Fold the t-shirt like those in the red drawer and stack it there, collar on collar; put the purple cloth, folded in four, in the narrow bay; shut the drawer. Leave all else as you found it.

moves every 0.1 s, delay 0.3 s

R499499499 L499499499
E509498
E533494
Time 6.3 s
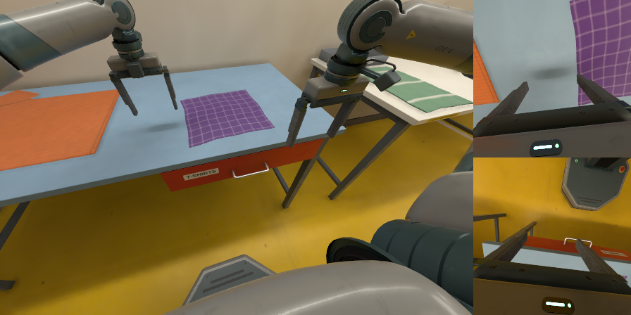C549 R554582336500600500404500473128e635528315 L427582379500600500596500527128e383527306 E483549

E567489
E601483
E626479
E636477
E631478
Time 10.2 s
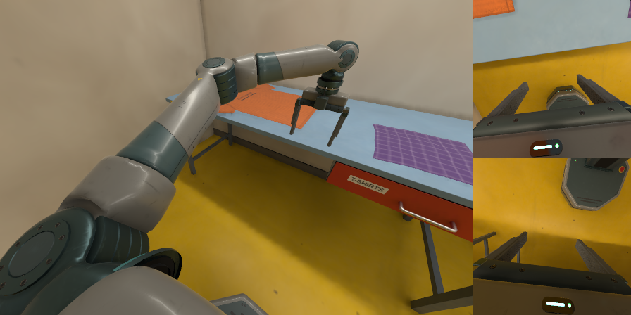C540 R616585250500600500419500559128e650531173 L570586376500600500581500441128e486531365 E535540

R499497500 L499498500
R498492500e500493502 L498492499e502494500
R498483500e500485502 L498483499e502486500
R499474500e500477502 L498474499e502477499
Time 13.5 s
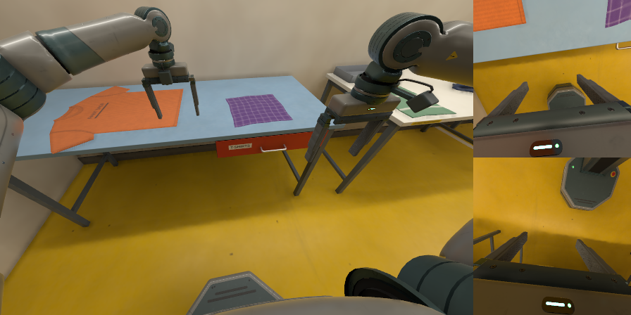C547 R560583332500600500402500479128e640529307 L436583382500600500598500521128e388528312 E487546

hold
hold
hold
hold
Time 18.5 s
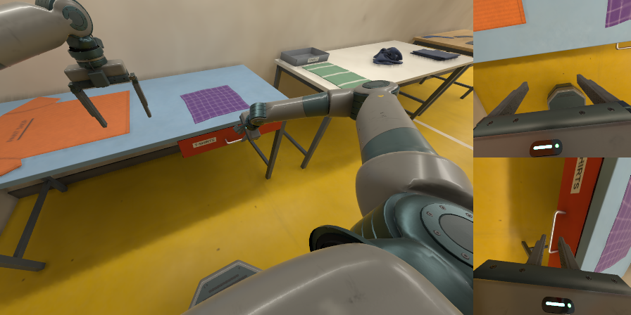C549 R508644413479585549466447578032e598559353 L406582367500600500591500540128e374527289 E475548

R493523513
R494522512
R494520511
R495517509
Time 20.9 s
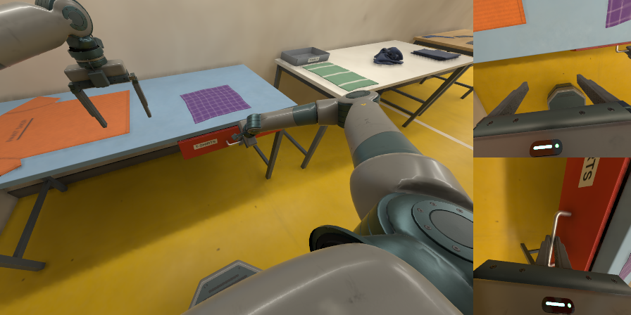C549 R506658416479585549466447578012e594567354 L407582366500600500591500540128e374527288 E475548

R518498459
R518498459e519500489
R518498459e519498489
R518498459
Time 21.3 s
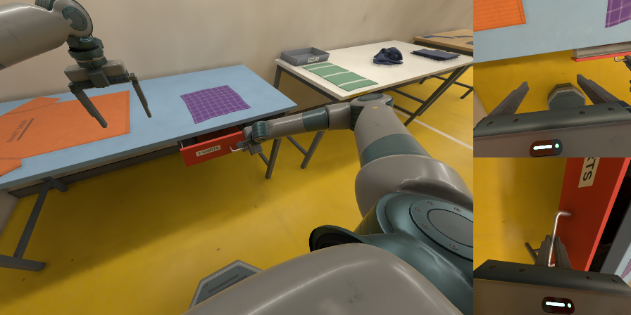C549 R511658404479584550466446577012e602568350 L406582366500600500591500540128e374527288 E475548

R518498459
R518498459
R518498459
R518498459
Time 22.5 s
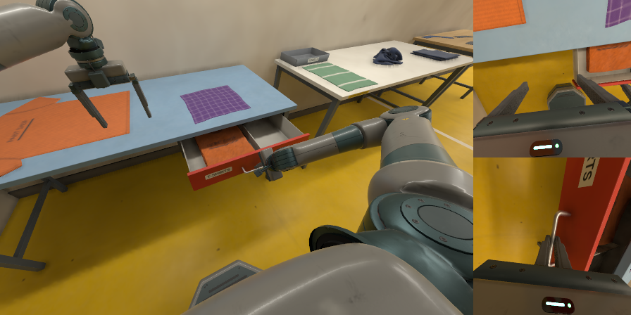C549 R527658368479584550466446577012e620570338 L406583366500600500591500540128e374527288 E475548

R507498486
R504498492
hold
hold
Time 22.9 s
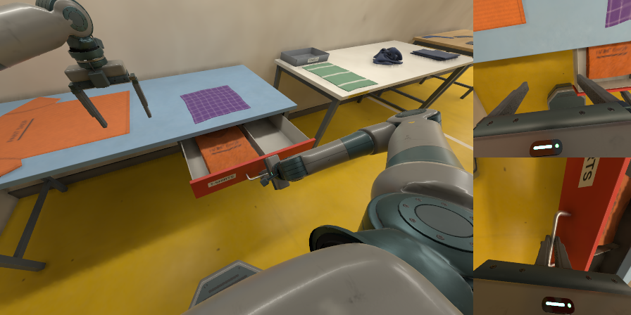C549 R531658359479584549466446577012e623571334 L406582367500600500591500540128e374527289 E475548

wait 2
R501499498
hold
L500498498
L500497498
hold
Re498497501 L500496498e501498502
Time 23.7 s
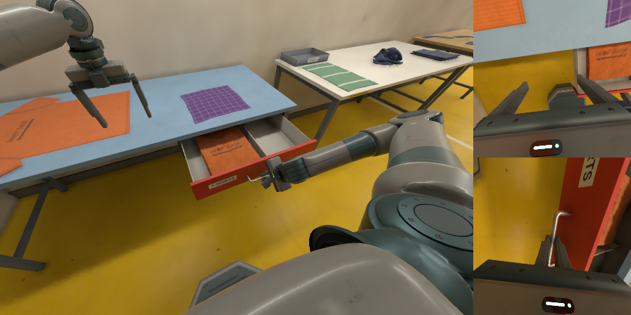C549 R531658358479585549466447578012e624571334 L406583367500600500591500540128e374527289 E475548

L499496498
L499495498
L499495498
Re498497502 L500494499e502497502
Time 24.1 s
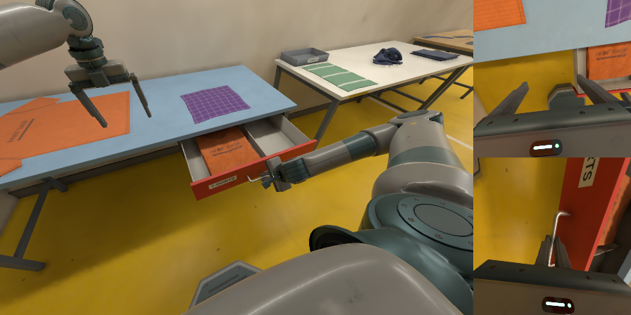C549 R531659357479585549466447578012e624571334 L406582367500600500591500540128e374528289 E475548

L500494499e502495502
L500493499
Re497496502 L500493498e501495502
L500493498e501495501
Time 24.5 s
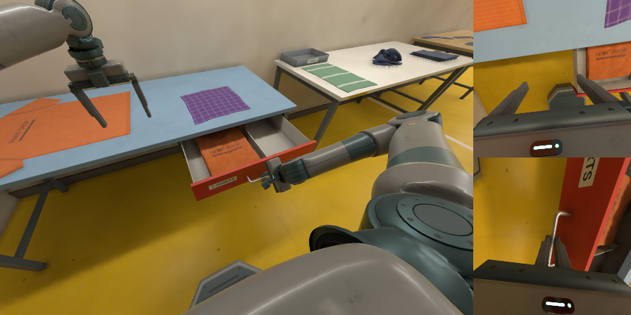C549 R532660357479585549466447578012e624572334 L406582367500600500591500540128e374528289 E475548

L500492498e501495502
L500493498e501496502
L500492499e502494502
L500492499e502494502
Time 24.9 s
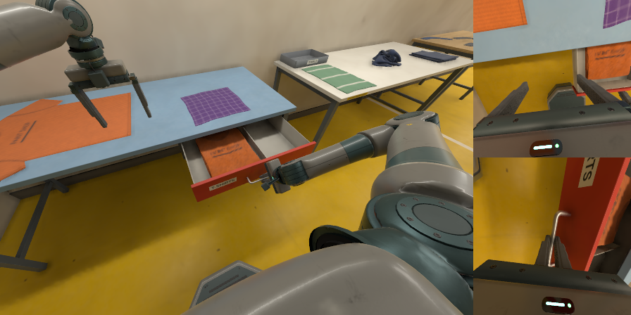C549 R531662357479585549466447578012e623572334 L406582367500600500591500540128e374528289 E475548

L499491499e502493502
L500491498e502493502
Re501504496 L499491498e501493502
Re504509491 L500490498e501493501
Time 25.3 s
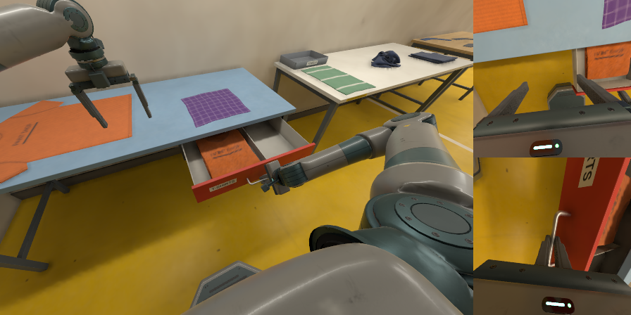C549 R531664357479585549466447578012e623574334 L406583367500600500591500540128e374528289 E475548

Re506513488 L500490498e501493502
Re506514486 L500490498e502493502
Re506515485 L499491498e502493502
Re506515484 L499490499e502492502
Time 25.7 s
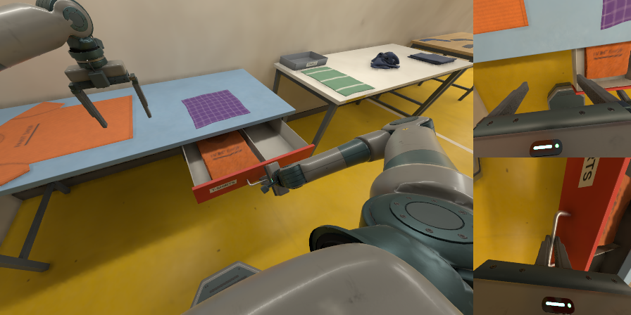C549 R531667357479585549466447578012e623576333 L406582367500600500591500540128e374528289 E475548

R500499499e506516483 L499490499e502492502
Re505516483 L500490499e502492502
Re505516482 L500491498e502493502
Re504516482 L500491498e502493502
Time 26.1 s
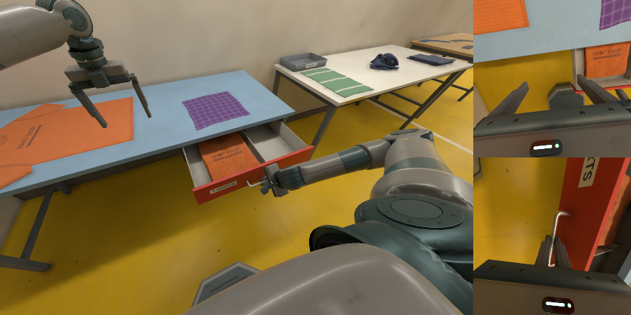C549 R531669357479585549466447578012e625583329 L406582367500600500591500540128e374528289 E475548

Re504517481 L500491498e501493502
Re503517480 L499490498e502493502
Re503518480 L499491499e502493502
Re502517480 L499491499e502493502
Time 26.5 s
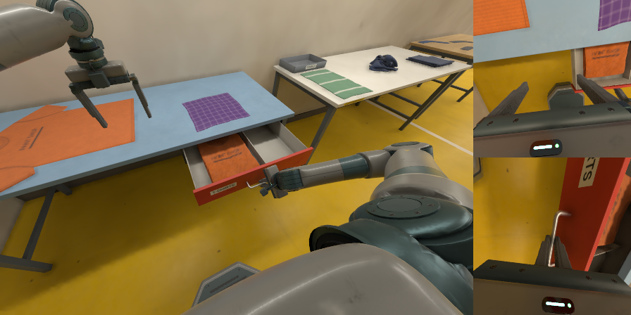C549 R531672357479585548466447578012e627590323 L406583367500600500591500540128e374528289 E475548

Re501517480 L500491499e502494502
Re500517480 L500491498e502494502
Re500517479 L500492498e501494502
Re499517480 L499493498e501494502
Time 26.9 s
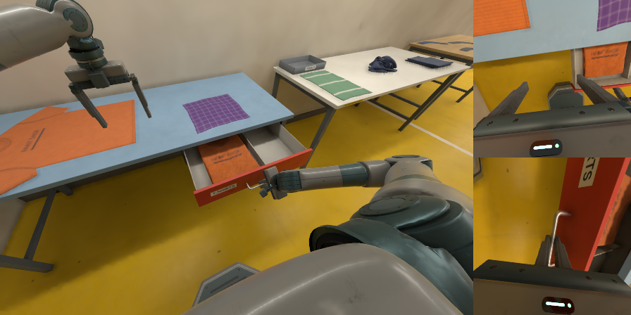C549 R531675358479585548466447578012e628598317 L406583367500600500591500540128e373528289 E475548

Re498516480 L499493498
Re498516481 L499493499
Re497516481 L500493499
Re497515482 L500494499
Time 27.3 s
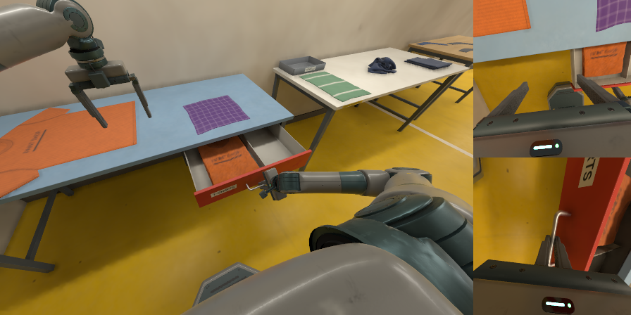C549 R531677358479585548466447578012e628605311 L406583367500600500591500540128e373528289 E475548

Re496514483 L500494498
Re496513484 L500495498
R500499499500501500500e496513485 L499495498
Re496512487 L499496499
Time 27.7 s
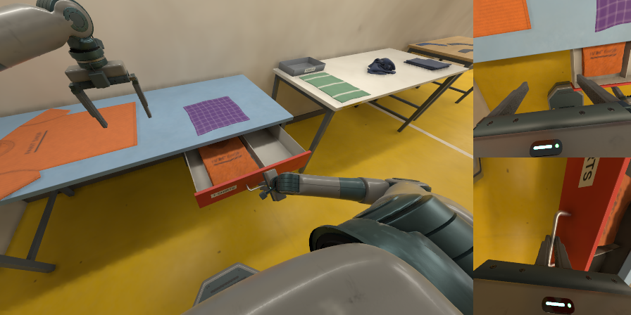C549 R531679358479585548466447578012e628611305 L406583367500600500591500540128e374528289 E475548

L499496499
Re496509491
L500497498
L500497498
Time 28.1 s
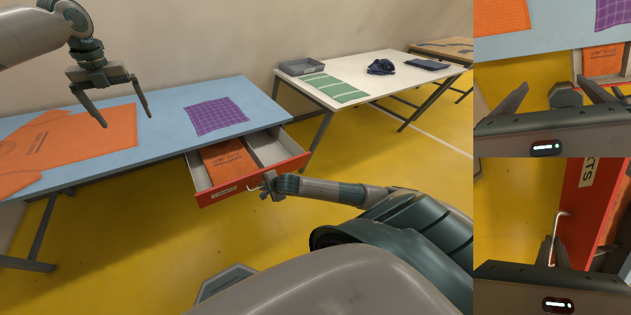C549 R531680358479585548466447578012e627616300 L406583367500600500591500540128e374528289 E475548

hold
hold
hold
R502499495498501499500
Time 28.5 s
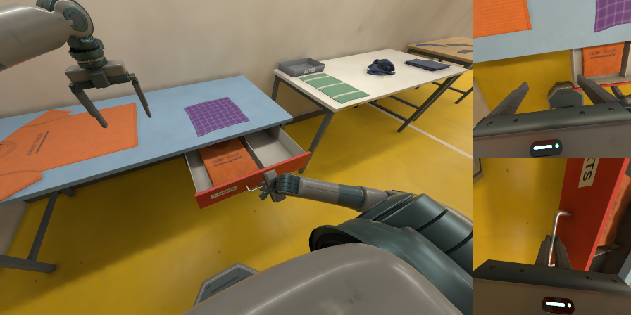C549 R531680358479585548466447578012e626618298 L406582367500600500591500540128e374528289 E475548

R504499491496501498500
R507499484493501497500
R509500479491500496500
R511500475489500495500
R511500474488500495500
R512500474488501495500
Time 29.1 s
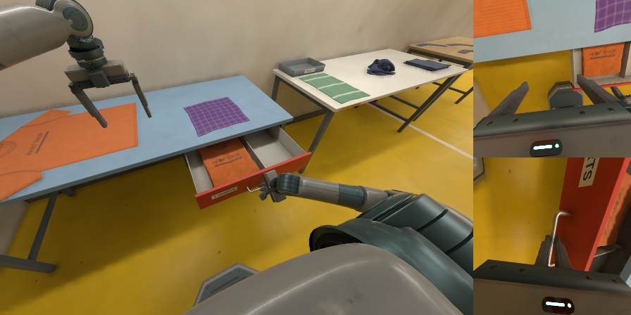C549 R532680356480586546466450579012e626617298 L406582367500600500591500540128e374527289 E475548

R512500474487501494500
R511500476488501495500
R510500478489501495500
R508500481491501497500
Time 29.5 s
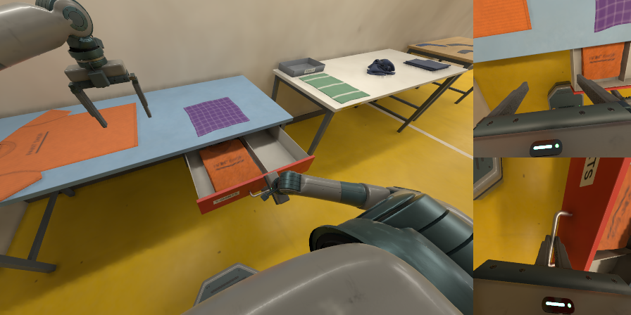C549 R535680349484592536463460584012e627615300 L406582367500600500591500540128e374527289 E475548

R506500485493501497500
hold
hold
R501500497
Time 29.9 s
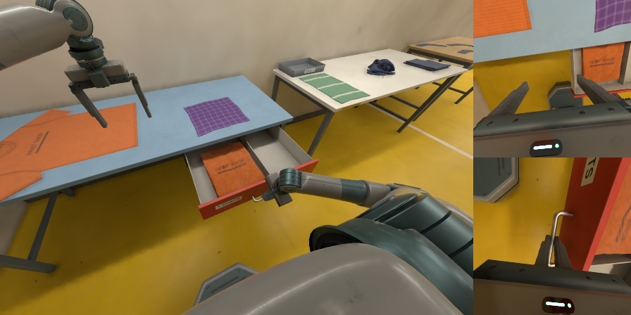C549 R538680342489596526462472588012e627614302 L406582367500600500591500540128e374527289 E475548

hold
hold
R502500494
R504500490
R506500486
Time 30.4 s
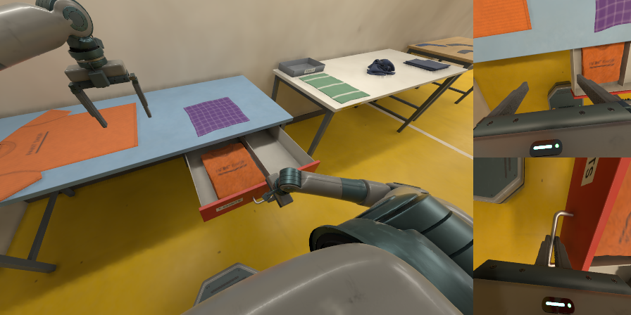C549 R539680340491597523461475589012e627614302 L406582367500600500591500540128e374527289 E475548

R507500485
R505500488
R503500492
hold
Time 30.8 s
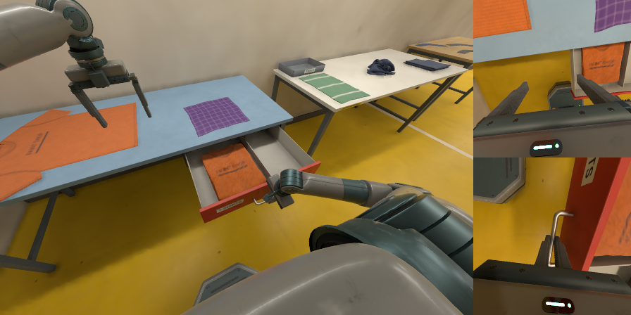C549 R540680338491597523461475589012e628613301 L406582367500600500591500540128e374527289 E475548

hold
hold
hold
R503500494e502501495
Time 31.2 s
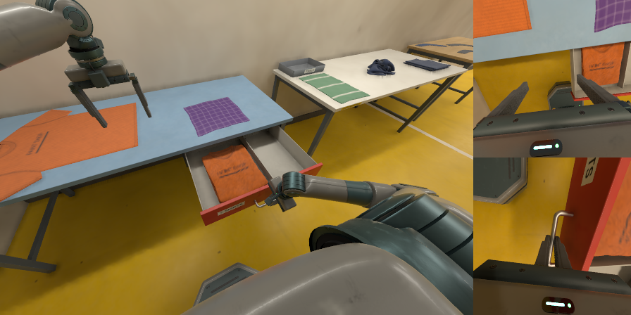C549 R541680336491597523461475589012e629612300 L406582367500600500591500540128e374527289 E475548

R505500489
R506500485
R507500484
hold
hold
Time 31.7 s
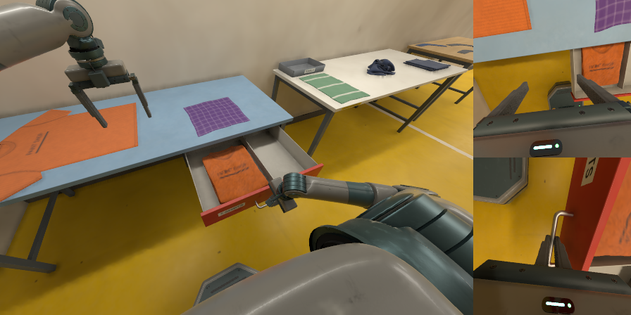C549 R542681334491597523461476589012e630612299 L406582367500600500591500540128e374527289 E475548

hold
R501500498
hold
hold
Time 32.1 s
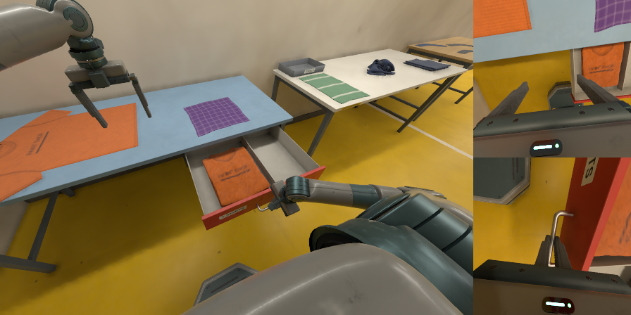C549 R543681331491597523461476589012e632611298 L406582367500600500591500540128e374527289 E475548

R503500494
R504500490
R506500486
R507500485
R505500488
hold
R502500496
